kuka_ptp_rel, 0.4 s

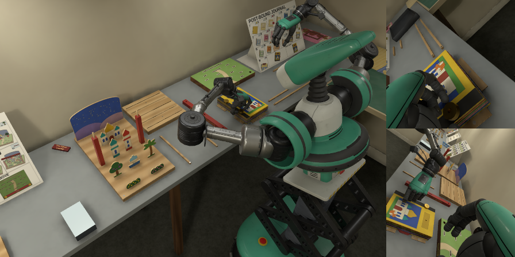R joints 120 77 -74 93 137 -87 -48, 482 -290 260, 5 25 -97, 23 94 25, 36, tips 15 22 125, 23 73 125, 6 72 125, -10 40 66, -21 39 59. L joints 113 45 -97 114 114 -54 -36, 434 9 32, 0 0 -100, 14 99 0, 20, tips 17 -23 107, 17 -72 108, 7 -43 71, -10 -40 62, -22 -40 56. Torso joints 128. Base. Camera -288 914 992, 56 -47 -68, -65 -76 0

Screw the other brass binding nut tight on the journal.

R: GRIP(36.2)
L: PTP_REL {A1 9.67, A2 1.54, A3 -8.96, A4 12.73, A5 -32.60, A6 5.41, A7 59.86}
L: GRIP(19.7)
L: SET_middle({middle_x -0.5, middle_y 0.2, middle_z 0.9})
L: SET_ring({ring_x 0.1, ring_y 0.2, ring_z 2.1})
L: SET_little({little_x -0.1, little_y 0.4, little_z 2.4})
